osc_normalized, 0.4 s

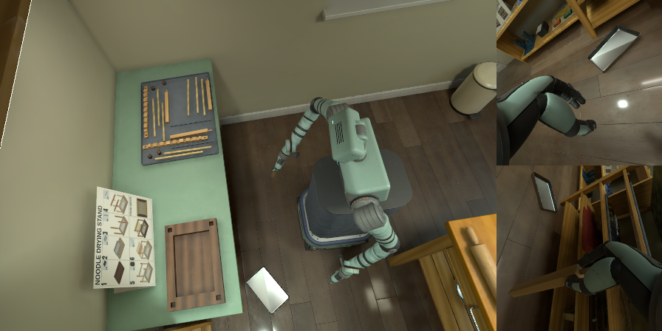R 368 -272 473, 29 -18 -94, 55 84 1, 11, tips 15 29 105, 19 55 108, 3 48 104. L 118 399 366, -16 -12 -98, -80 -56 20, 32, tips 13 -17 104, 18 -60 105, 3 -63 105. Base. Camera 507 525 2300, 2 -42 -91, -99 10 -6

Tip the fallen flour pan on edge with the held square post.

[0.002, -0.011, -0.008, 0.000, 0.000, 0.000, 1.00, 0.000, 0.000, 0.000, 0.000, 0.000, 0.000, 0.000, 0.000, 0.000, 0.000, 0.000, 0.000, 0.000, 0.000, 0.000, 0.22, 0.000, 0.000, 0.000, 0.000, 0.000, 0.000, 0.000, 0.000, 0.000, 0.000, 0.000, 0.000]
